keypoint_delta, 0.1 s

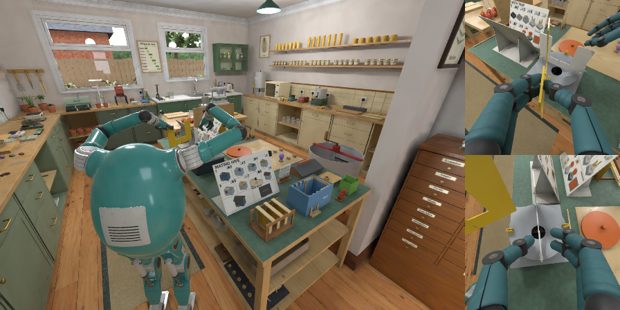R -207 441 1401, -29 76 58, 85 -8 52, 25, tips 0 -21 145, 12 20 147, -12 20 146. L -431 404 1289, 33 56 76, 91 3 -42, 0, tips 0 7 145, 12 -6 145, -12 -6 146. Base. Camera 792, 0 43 90, 100 1 0

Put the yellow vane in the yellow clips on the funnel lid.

R503499500504499504497500499t500500500i500500500m500500500 L501500501501499500501499500t500472483i500527482m500525486 B500500500
